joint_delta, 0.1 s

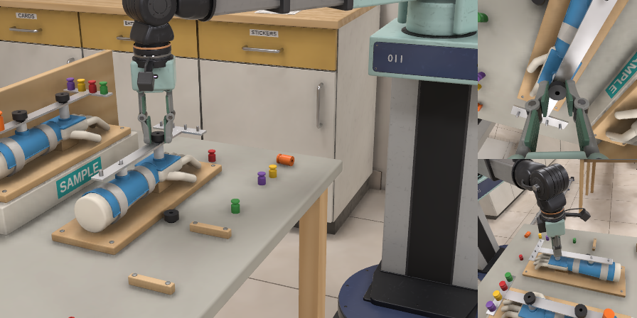R joints 30 91 127 127 0 -91 123, 669 -358 97, 0 0 -100, 45 -90 0, 23. Torso joints 615. Camera 1678 291 516, -84 -41 -37, -43 90 -2

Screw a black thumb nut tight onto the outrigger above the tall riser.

R500500500500500500504477
